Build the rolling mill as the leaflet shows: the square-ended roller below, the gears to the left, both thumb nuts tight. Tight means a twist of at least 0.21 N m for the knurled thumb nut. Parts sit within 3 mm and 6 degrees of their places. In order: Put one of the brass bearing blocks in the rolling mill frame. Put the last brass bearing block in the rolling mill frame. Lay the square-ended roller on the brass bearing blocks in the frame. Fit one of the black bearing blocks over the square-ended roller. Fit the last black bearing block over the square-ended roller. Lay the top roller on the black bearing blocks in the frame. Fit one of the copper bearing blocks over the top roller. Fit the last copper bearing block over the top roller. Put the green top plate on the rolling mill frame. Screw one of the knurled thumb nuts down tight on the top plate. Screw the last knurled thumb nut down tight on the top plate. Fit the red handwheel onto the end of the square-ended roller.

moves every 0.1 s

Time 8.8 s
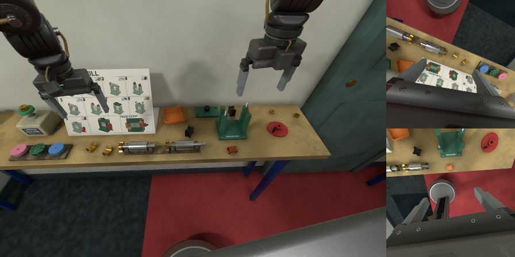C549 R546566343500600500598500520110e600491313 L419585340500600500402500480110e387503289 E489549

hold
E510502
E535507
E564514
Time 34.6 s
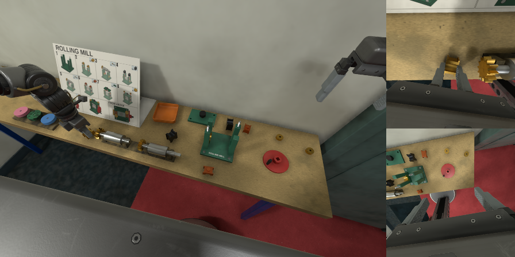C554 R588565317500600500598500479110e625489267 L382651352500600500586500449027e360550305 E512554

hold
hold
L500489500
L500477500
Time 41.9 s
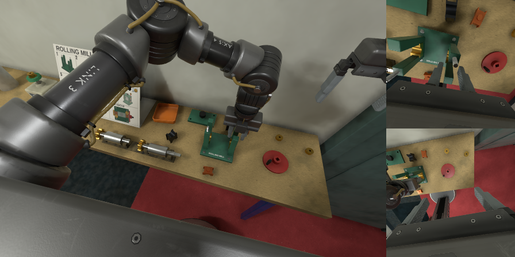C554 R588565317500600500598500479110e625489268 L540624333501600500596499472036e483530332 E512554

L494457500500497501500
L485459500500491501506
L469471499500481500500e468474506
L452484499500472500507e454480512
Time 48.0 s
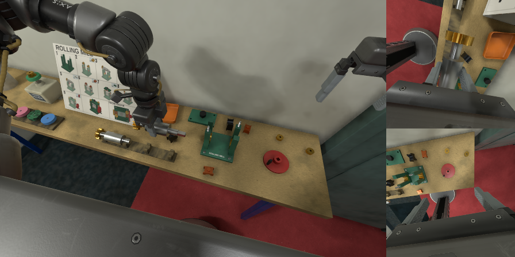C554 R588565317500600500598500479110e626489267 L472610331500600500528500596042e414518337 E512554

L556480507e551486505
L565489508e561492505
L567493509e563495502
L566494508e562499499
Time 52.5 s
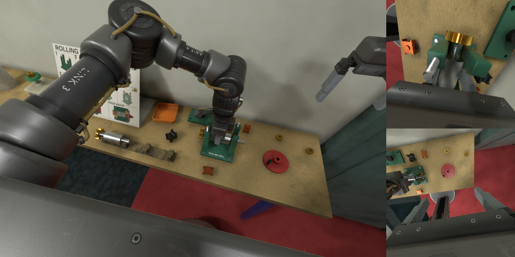C554 R587565317500600500598500479110e625489267 L526637339501600499528501596042e470539339 E512554

L499501499
L500503499
L500504499
L500504499
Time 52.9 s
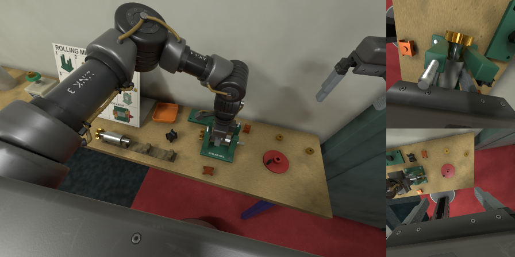C554 R587565317500600500598500479110e625489267 L526640339500600500528500596042e472541339 E512554

hold
L500498499
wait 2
L500499499500500501511
hold
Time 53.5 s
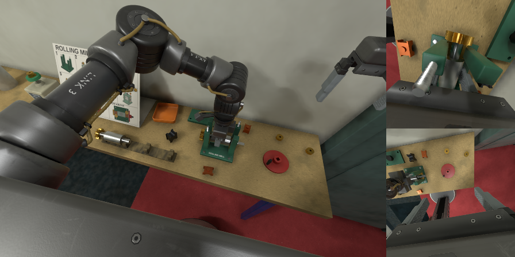C554 R588565317500600500598500479110e625489267 L526641339500600500528500596043e473542339 E512554

hold
L499499499500500500500
Le501496499
L499501500
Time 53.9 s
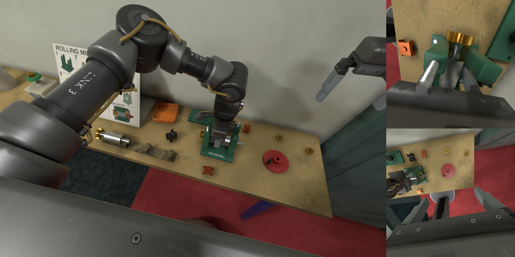C554 R588565317500600500598500479110e625489267 L526641339499600500528500596053e473541339 E512554

L500494500
L500483500
L500471501500501500500
L500461501500502501500
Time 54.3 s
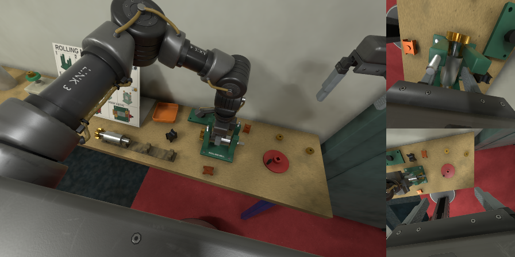C554 R587564317500600500598500479110e625489267 L526634339499600500529500596053e472536338 E512554

L503458505501509502500
L507462512502520503500
L511473518502530505497
L513485523503537506500
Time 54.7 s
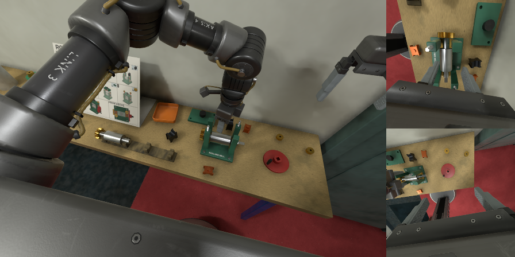C554 R588564317500600500598500479110e625489267 L528620342496600502547500588053e476524334 E512554

L515493525505540505500e527487483
L515495526506541504500e521493487
L515495527507542503497e515502493
L515496526507541502500e508505497
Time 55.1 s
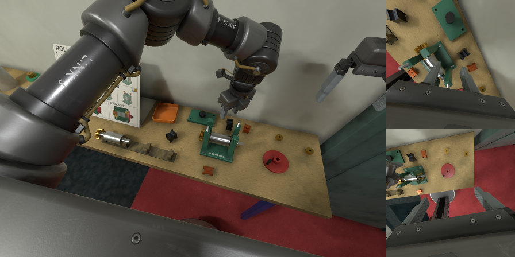C554 R587565317500600500598500479110e625489268 L535617354493599514591500542047e485522329 E512554

L515501524507538501500e504507500
L514508522507534501500e500513504
L511519517506527500500e499518506
L508529512504519500500e499523506
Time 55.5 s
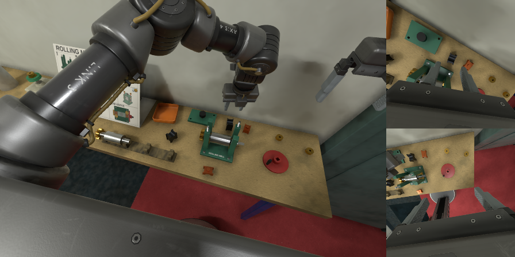C554 R587565317500600500598500479110e625489267 L540620363501597524600500495047e486527330 E512554

L504535506502512500500e500528506
L502535503e499532506
L501530501501502499500e499530505
L500522500
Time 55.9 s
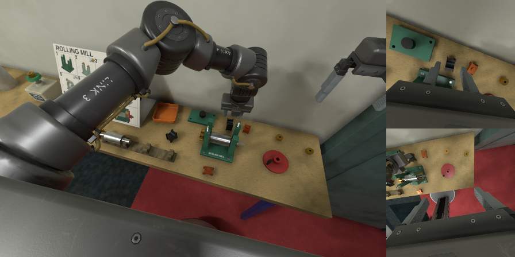C554 R588565317500600500598500479110e625489267 L542634365504597525599500484047e486539332 E512554

L499512500
L499505500
L500501500
hold
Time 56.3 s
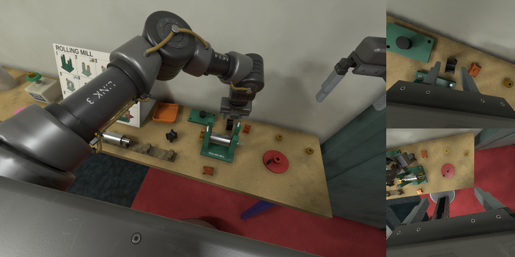C554 R588565317500600500598500479110e625489267 L542638365505596526599500483047e486542332 E512554

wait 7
L500500501
hold
hold
hold
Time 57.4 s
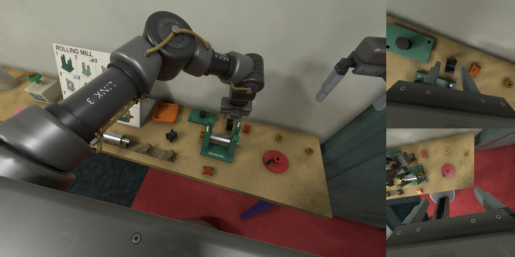C554 R587565317500600500598500479110e625489267 L542638365505596526599500483047e486542332 E512554

L501506499
L501512499
L501515499499500500500
Re500500500 L501515500e501518500
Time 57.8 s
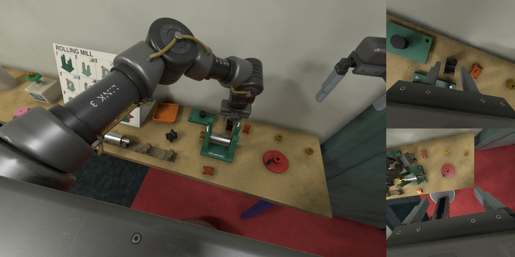C554 R588565317500600500598500479110e625489267 L542642365505597525599500484047e487545332 E512554

L500513500e500517501
L499511500
hold
hold
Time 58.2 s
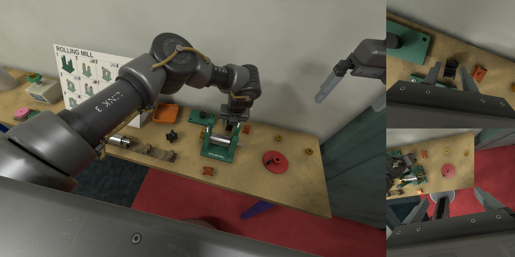C554 R588566317500600500598500479110e625490268 L542647365505597525599500484047e487551332 E512554

hold
L500500500500500500460
L500500500500500500460
L500500500500500500460
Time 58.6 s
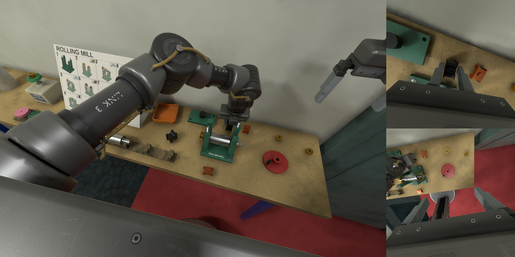C554 R588566317500600500598500479110e625490268 L542647365505597525599500483027e487551332 E512554

L500500499500500500468
hold
hold
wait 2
L499489500
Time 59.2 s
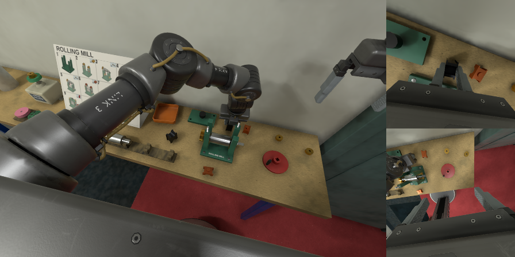C554 R588566317500600500598500479110e625490268 L542647365505597525599500483027e487551332 E512554

L499476500
L500464501
L500458499
L500455498
